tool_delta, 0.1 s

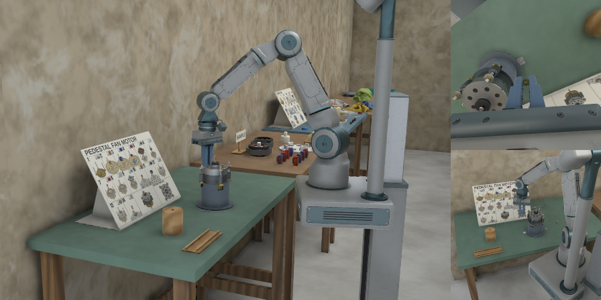R -63 436 1835, -1 100 0, -73 -1 -69, 9. Base. Camera 1450, 0 21 98, 100 -1 0

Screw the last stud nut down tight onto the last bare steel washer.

R451475487501500492498 B500500500
